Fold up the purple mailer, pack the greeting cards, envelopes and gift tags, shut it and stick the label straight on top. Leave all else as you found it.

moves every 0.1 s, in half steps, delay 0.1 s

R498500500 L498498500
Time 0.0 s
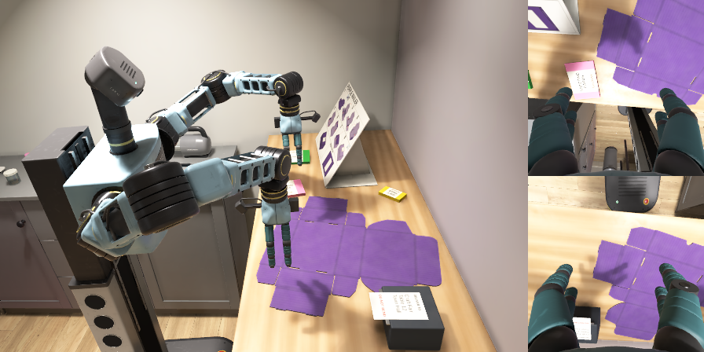C530 R494657438500600500498500600112t519434631i519566631m481566631r481434631e453580377 L508646533500600500501500400112t519566631i519434631m481434631r481566631e448601580

B495501498
B484505492
B469510485
B456514480
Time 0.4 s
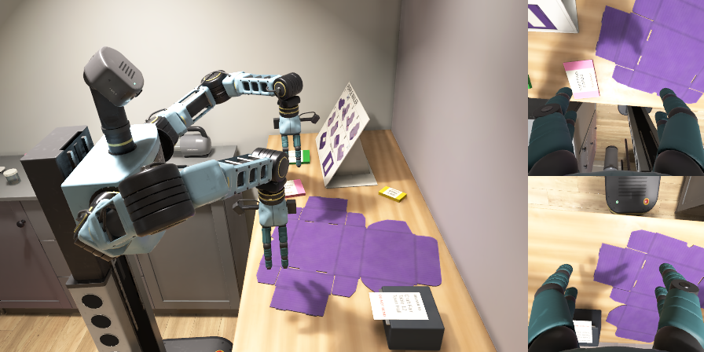C530 R491658437499600500500500600112t519434631i519566631m481566631r481434631e449580377 L506646532499600500500500400112t519566631i519434631m481434631r481566631e447601580

B449516477
B450516477
B457513480
R510504497 L510506497 B469509485
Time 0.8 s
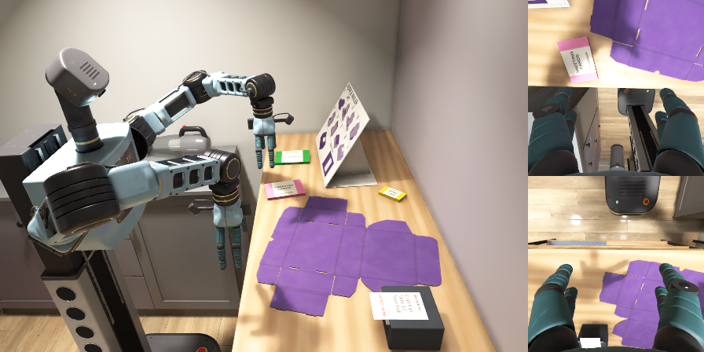C530 R464656438501600500507500600112t519434631i519566631m481566631r481434631e423580379 L486645531500600500493500400112t519566631i519434631m481434631r481566631e433601583

B484505492
hold
hold
hold
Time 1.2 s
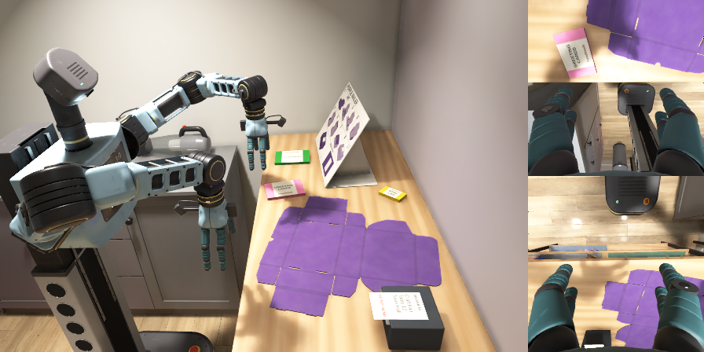C530 R459657438500600500509500600112t519434631i519566631m481566631r481434631e412580381 L483646531500600500491500400112t519566631i519434631m481434631r481566631e428601584

hold
hold
hold
hold
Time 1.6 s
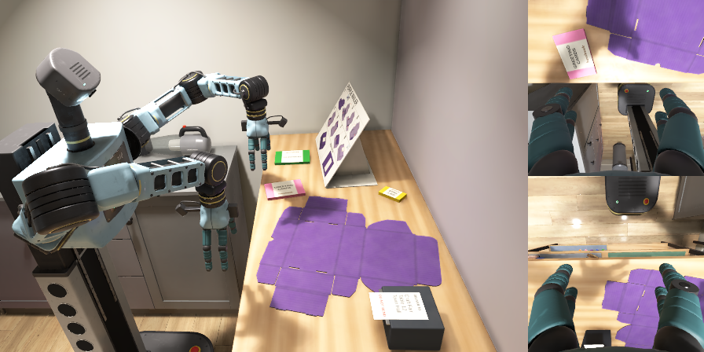C530 R459657438500600500509500600112t519434631i519566631m481566631r481434631e412580381 L483645531500600500491500400112t519566631i519434631m481434631r481566631e428601584

hold
Lt500501500i500499500m500499500r500501500
Lt500506497i500494497m500494497r500506497
Lt500516491i500484491m500484491r500516491
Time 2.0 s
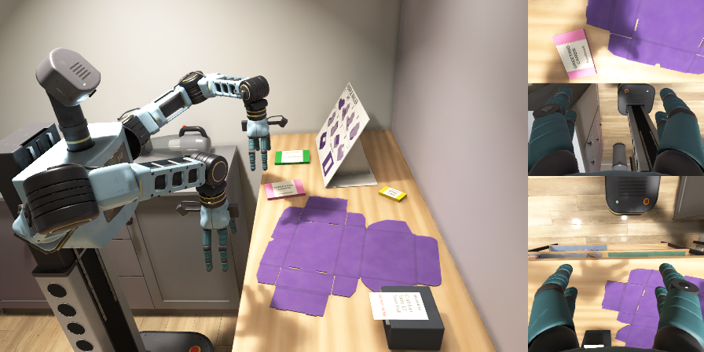C530 R460657437500600500509500600112t519434631i519566631m481566631r481434631e412580381 L483646531500600500491500400112t519567631i519433631m481433631r481567631e428601584

Lt500523485i500476485m500476485r500524485
Lt500522485i500477484m500477484r500523484
Lt500514489
hold
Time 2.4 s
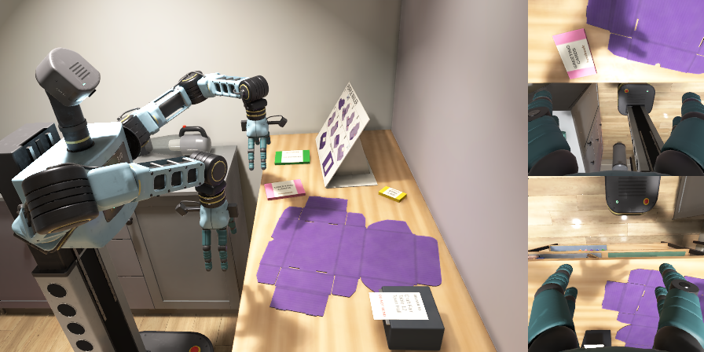C530 R459657438500600500509500600112t519434631i519566631m481566631r481434631e412580381 L483646531500600500491500400112t519591616i519411617m481411617r481589617e428601584

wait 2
Rt500499500i500501500m500501500r500499500
Rt500493497i500507497m500507497r500493497
Rt500484491i500517491m500517491r500483491
Rt500477485i500524485m500524485r500476485
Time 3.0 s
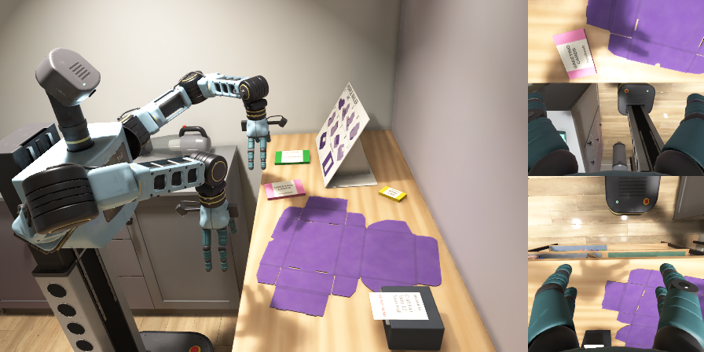C530 R459657438500600500509500600112t519432631i519567631m481567631r481433631e412580381 L483646531500600500491500400112t519592615i519407614m481407614r481593614e428601584

Rt500478485i500523484m500523484r500477484
Rt500486489
hold
hold
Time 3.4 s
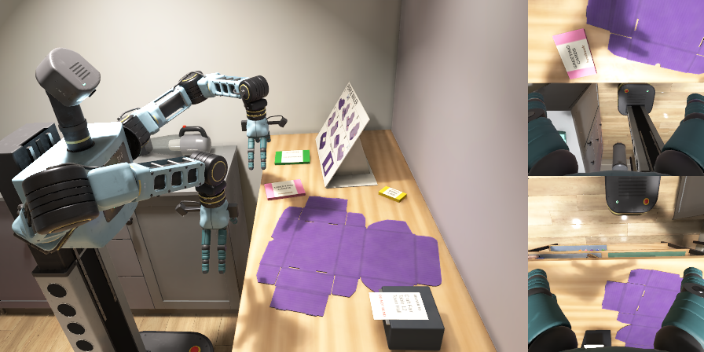C530 R459657438500600500509500600112t519407615i519591616m481591616r481409616e412580381 L483646531500600500491500400112t519592615i519407614m481407614r481593614e428601584

hold
R529508492492486493500 L525514490497502492500
R561516487483470487500t500506504i500494504m500494504r500506504 L554532482495506484500t500494504i500507505m500507505r500493505
R594526479473454482500t500513508i500487508m500487508r500513508 L584550473492508475500t500487509i500513509m500513509r500487509
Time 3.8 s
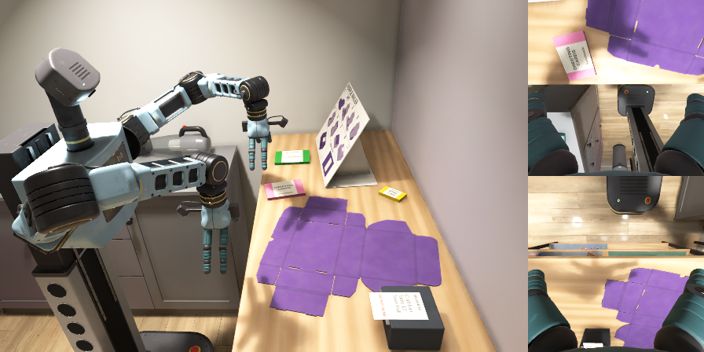C530 R461657437502600498505502600112t519408615i519594613m481594613r481406613e413580381 L485646530502600499491499400112t519592615i519407614m481407614r481593614e429602584

R612532477468446477500t500513509e553522546 L601562468490510469500t500487508i500513508m500513508r500487508
R620534473466442475500t500513508i500488508m500488508r500512508e555534542 L607566464489510465500t500488507i500512507m500512507r500488507
R620534473464438475500t500510506i500488508m500488508r500512508e551540538 L609568463489512463500t500491505i500510506m500510506r500490506
R621534471464438473500t500503501i500493504m500493504r500507504e548550530 L609566463489512463500t500488508i500513508m500513508r500488508
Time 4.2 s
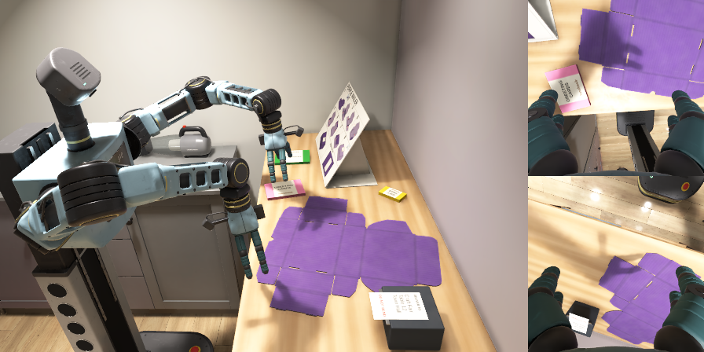C530 R480663433515597483477520595112t519423625i519581622m481581622r481419622e420583388 L502657525517598494485496401112t519577624i519421623m481421623r481579623e433605579

R623534472464438473500t500512505i500479509m500479509r500521509e544550530 L609566463489512463500i500512507m500512507r500488507
R625536472464438473500t500503501i500494503m500494503r500506503e540556523 L611568463487512463500t500497502i500506503m500506503r500494503
R625536472464438473500t500511504i500482506m500482506r500518506e537560519 L611568463487512463500t500485504i500522507m500522507r500478507
R623536472464438473500t500501502i500501501m500501501r500499501e533566513 L611568465489512463500t500495502i500504502m500504502r500496502
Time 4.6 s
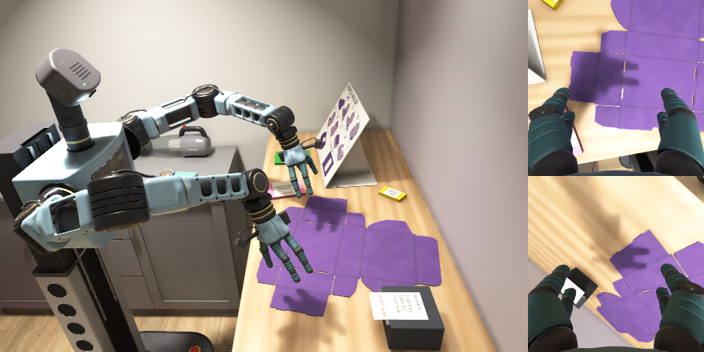C530 R501668428536590474450542576112t519432628i519567630m481567630r481433630e428591393 L521668519535593486478493403112t519568630i519432630m481432630r481568630e439611573

R623534470464438471500t500496499i500506498m500506498r500494498e529568510 L611568465489510463500t500500501i500500501m500500501r500500501
R621534469464438471500e525572508 L611566463489510463500t500506498i500493498m500493498
R619534469464440473500e523578510 L609566463489510463500
R607532472468446475500e519568514 L597558468491510467500
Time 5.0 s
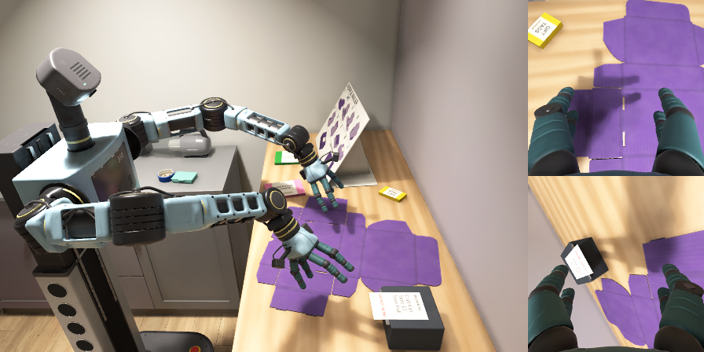C530 R522674423557578473436562545112t519429628i519570629m481570629r481430629e433602395 L540679513550584477470492405112t519565632i519436632m481436632r481565632e445619564

R588526477474454480500e515560513 L578548474492508471500
R555516484483470485500e509542509 L549532484
R525506492491484491500
L504504498498500494500
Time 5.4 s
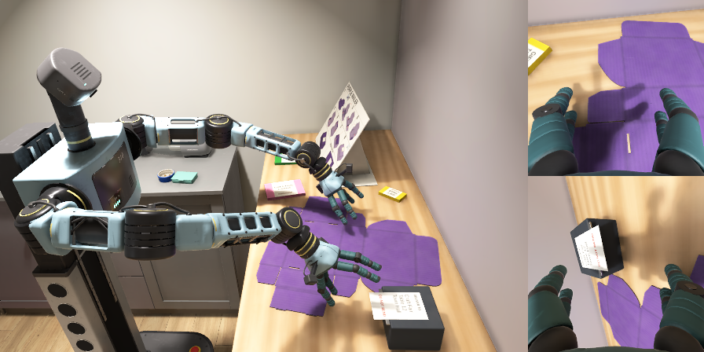C530 R537678420570568478435573521112t519428628i519571628m481571628r481429628e435611397 L553686508559575471465492407112t519566631i519434631m481434631r481566632e448629550

hold
hold
L496500500
R498506500 L496506500
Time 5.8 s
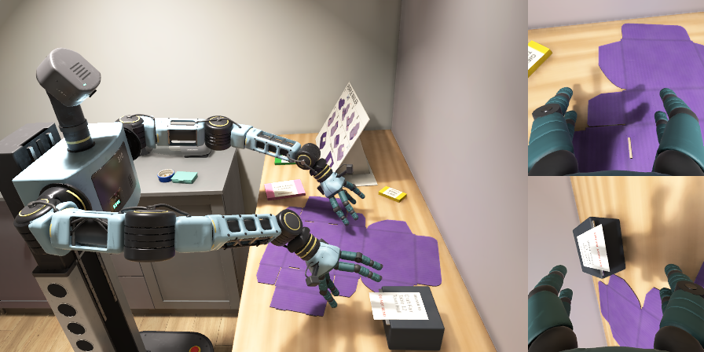C530 R537678420571567478436574519112t519428628i519571628m481571628r481429628e435612397 L553687508561574471465492407112t519566631i519434631m481434631r481566632e448630549

R498520502 L494518500
R498530502 L492528501
R498538502 L492534503
R492532499502498502500 L482530499500498502500
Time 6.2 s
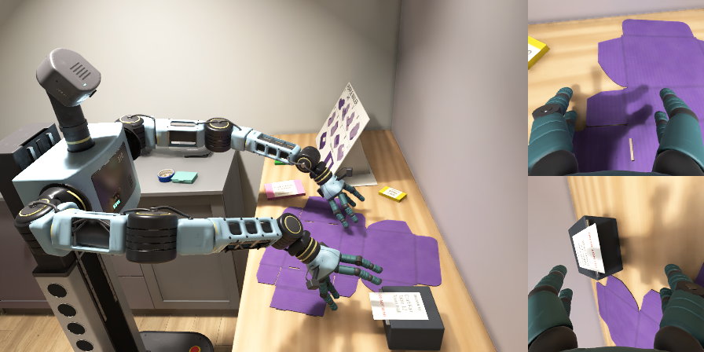C530 R537682420571567479436574519112t519428628i519571628m481571628r481428628e436614397 L553690509561574471465492407112t519566631i519434631m481434631r481566632e448632548

R481524492502496504500 L462520493502494506500
R465514487503492508500 L439508487503492510500
R453508480503490512500 L419502484503490512500
R447510480503488514500i500503499e476496448 L405502480503488516500
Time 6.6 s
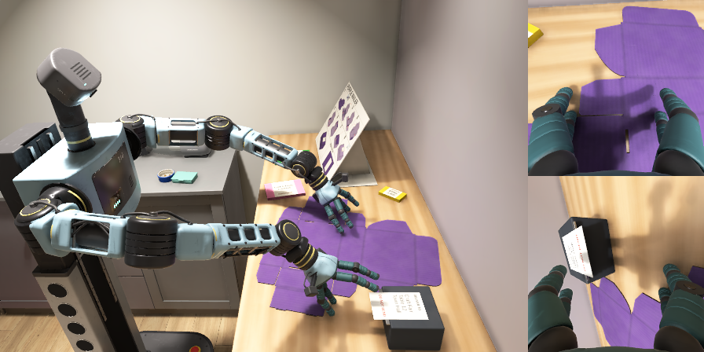C530 R534685419570569481433572518112t519428628i519569629m481570629r481428628e435615395 L547693507559576474468492406112t519566631i519434631m481434631r481566632e447631552

R448508478503488514500i500504498m500503498e474502446 L401502478503488518500
R448508478503488516500m500505498e472502448 L402502476503488518500
R446508478503488516500i500506497m500506497e474496454 L402500474502488520500
R446508478503486516500e473492458 L402500474502488520500m500504502
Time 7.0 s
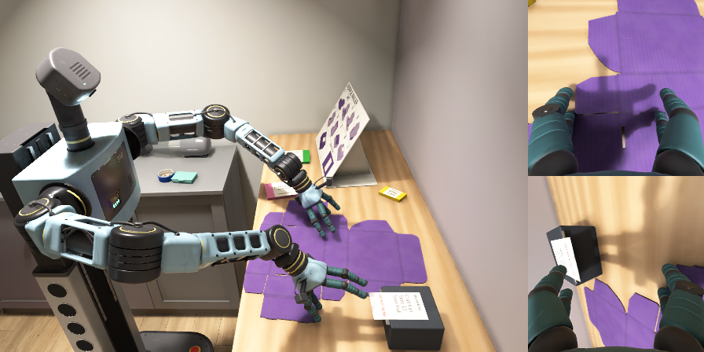C530 R526686416564575487426566515112t519428628i519569629m481569629r481428628e431614387 L532694504554582479475492404112t519566631i519434631m481431630r481566632e445625561

R443510479503486516500i500506497m500506497e471488460 L402500474502486520500
R443510479503486516500m500506497 L404502472502486520500m500505502
R443510479503488516500i500506497 L404500472500488520500m500505502
R447510482503488514500 L412502475501488518500m500505502e500484504
